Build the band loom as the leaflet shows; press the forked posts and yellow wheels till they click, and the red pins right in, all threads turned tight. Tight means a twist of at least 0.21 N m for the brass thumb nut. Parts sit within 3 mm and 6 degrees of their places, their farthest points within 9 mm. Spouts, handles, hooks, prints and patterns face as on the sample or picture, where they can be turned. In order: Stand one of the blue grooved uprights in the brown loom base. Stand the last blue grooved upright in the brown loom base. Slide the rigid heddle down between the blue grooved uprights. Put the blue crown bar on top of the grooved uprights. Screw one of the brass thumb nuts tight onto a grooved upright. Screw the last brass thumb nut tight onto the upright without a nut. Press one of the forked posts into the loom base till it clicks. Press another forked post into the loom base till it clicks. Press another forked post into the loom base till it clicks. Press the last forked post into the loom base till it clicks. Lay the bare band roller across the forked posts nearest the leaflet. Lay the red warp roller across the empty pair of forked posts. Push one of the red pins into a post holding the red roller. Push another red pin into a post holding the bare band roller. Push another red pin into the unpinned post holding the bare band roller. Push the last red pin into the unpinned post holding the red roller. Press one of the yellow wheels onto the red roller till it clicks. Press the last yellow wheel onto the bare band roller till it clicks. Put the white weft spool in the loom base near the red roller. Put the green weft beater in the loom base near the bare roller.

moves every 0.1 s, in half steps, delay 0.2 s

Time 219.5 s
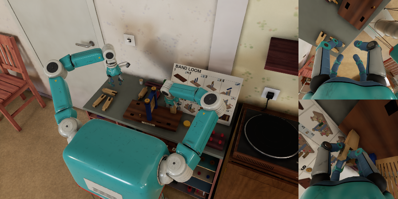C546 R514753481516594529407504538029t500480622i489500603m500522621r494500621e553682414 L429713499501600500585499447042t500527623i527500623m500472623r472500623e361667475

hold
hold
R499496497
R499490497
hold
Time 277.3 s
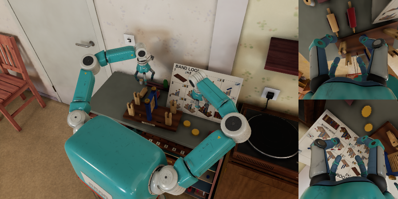C546 R550718453520595524417503556058t500464623i536500623m500536623r464500623e563669372 L470726517502600501599498513071t500542623i542500623m500458623r458500623e401675493

L477604553499482502500
L484600545500482500500
L489584534500484500500
L492566525500488500500
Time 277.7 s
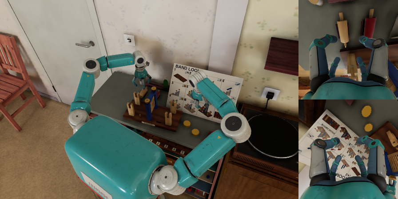C546 R550718453520595524417503556058t500464623i536500623m500536623r464500623e563668372 L463749530500600500597500526071t500542623i542500623m500458623r458500623e399685497

L497538514
L499512504
L499498497500500500500
hold
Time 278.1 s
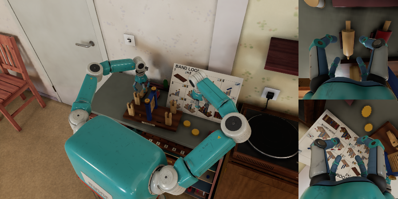C546 R550718453520595524417503556058t500464623i536500623m500536623r464500623e563668372 L462762535500600500594500533071t500542623i542500623m500458623r458500623e401694499

hold
L499502497
L497510497
L497522497
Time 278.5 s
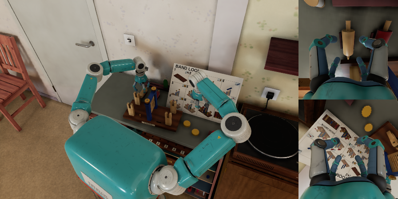C546 R550718453520595524417503556058t500464623i536500623m500536623r464500623e563668372 L462762534500600500594500533071t500542623i542500623m500458623r458500623e401694499

L496532499
L497534497
L499528497
L501516498
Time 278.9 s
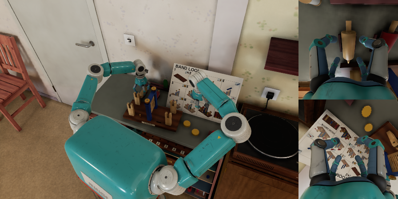C546 R550718453520595524417503556058t500464623i536500623m500536623r464500623e563668372 L461768534500600500594500533071t500542623i542500623m500458623r458500623e401696499

hold
hold
L498496499
hold
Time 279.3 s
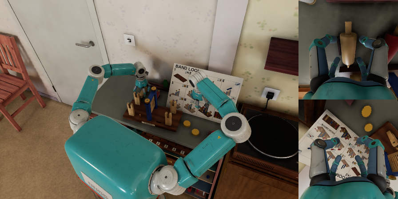C546 R550718453520595524417503556058t500464623i536500623m500536623r464500623e563668372 L462771534500600500594500533071t500542623i542500623m500458623r458500623e401699499

hold
hold
L498494499
hold
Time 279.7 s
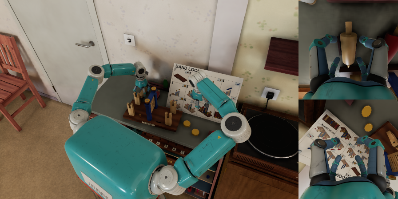C546 R550718453520595524417503556058t500464623i536500623m500536623r464500623e563668372 L461771534500600500594500533071t500542623i542500623m500458623r458500623e401699499

hold
hold
L501498498t500493500i493500500m500507500r507500500
L501500498t500496500i497500500m500503500r503500500
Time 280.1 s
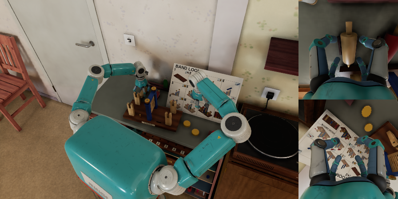C546 R550718453520595524417503556058t500464623i536500623m500536623r464500623e563668372 L461771534500600500594500533071t500542623i542500623m500458623r458500623e401698499

Lt500495499i492500499m500508499r508500499
L498498499t500497500i497500500m500503500r503500500
Lt500495500i495500500m500505500r505500500
Li496500500m500504500r505500500
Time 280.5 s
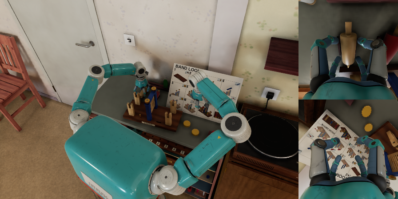C546 R550718453520595524417503556058t500464623i536500623m500536623r464500623e563668372 L462771534500600500594500533061t500537623i537500623m500463623r463500623e401699499

Lt500495500i496500500m500505500
L498494499t500497499i496500499m500505499r505500499
L498484499t500492498i488500497m500512497r512500497
L499470497t500488496i481500494m500518494r519500494
